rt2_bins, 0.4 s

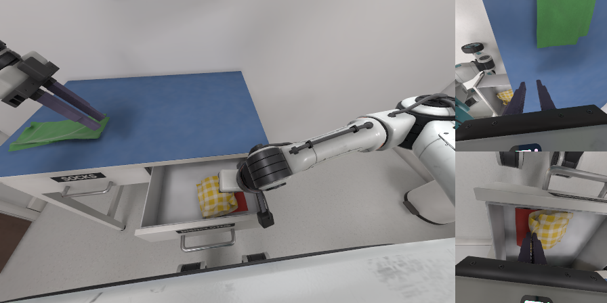R 357 -51 682, 31 17 -94, 0 98 18, 3. L 526 318 860, 3 -42 -91, 100 8 0, 30. Base. Head -7 52. Camera 145 -9 1147, 62 -7 -78, -12 -99 0

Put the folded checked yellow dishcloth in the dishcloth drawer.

0 128 128 128 128 128 128 236 128 128 128 128 128 128 196 128 128 128 128 128
